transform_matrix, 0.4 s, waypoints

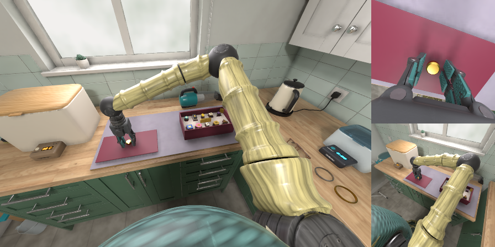R 653 111 47, 0 0 -100, -13 -99 0, 45. Base. Head -20 42. Camera 128 -29 583, 70 -26 -67, -35 -94 0
matrix: 0.991 -0.131 0.001 0.653 -0.131 -0.991 -0.001 0.111 0.001 0.001 -1.000 0.047; gripper: 0.045
base: 0.000 0.000 0.000
head: -0.354 0.736

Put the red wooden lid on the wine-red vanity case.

matrix: 0.990 -0.140 -0.001 0.654 -0.140 -0.990 -0.004 0.111 0.000 0.004 -1.000 0.045; gripper: 0.019
base: 0.000 0.000 -0.001
